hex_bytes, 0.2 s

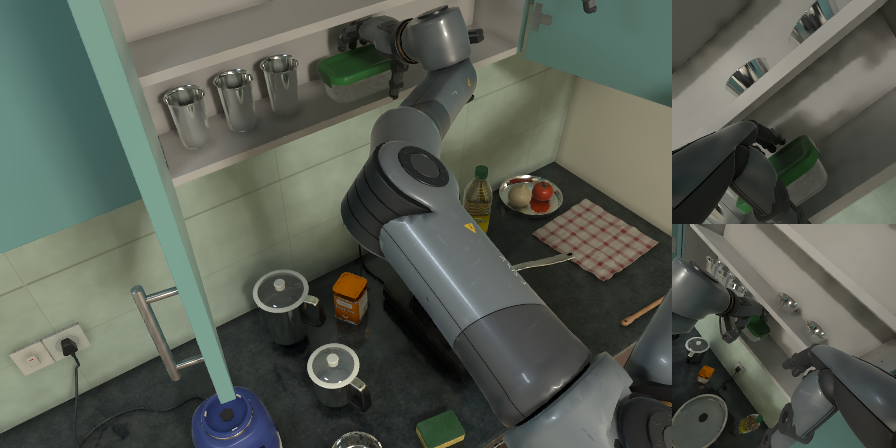R 311 364 880, 0 100 0, -74 0 67, 96, tips 17 -13 122, 29 106 124, 6 107 125, -18 107 121. L 42 487 920, -23 89 39, 48 45 -75, 96, tips 17 12 122, 29 -107 123, 6 -107 125, -18 -107 121. Camera 1093, -4 68 73, 100 6 0

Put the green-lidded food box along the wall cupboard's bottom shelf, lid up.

8008008008008008000008008008008008008008008008008008008007FD8F67818127FE800000800800800800800800800800800800800800
